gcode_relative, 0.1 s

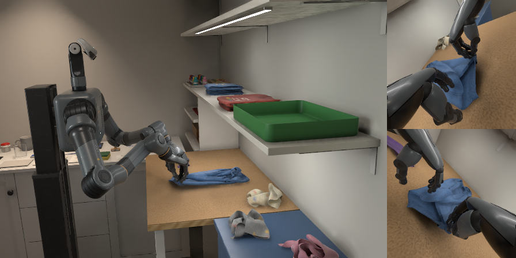R 459 -98 885, -1 1 -100, 95 31 0, 0, tips 16 46 122, 24 57 125, 6 58 125, -13 51 121. L 463 50 883, 0 1 -100, -81 58 1, 55, tips 17 -11 123, 27 -83 125, 6 -83 124, -16 -83 121. Base. Camera 320 -1634 1463, 14 97 -22, 99 -15 -4

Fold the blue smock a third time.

T2 G91 G1 X1.0 Y0.3 Z0.1 A-0.2 B0.0 C-3.8 S56.1
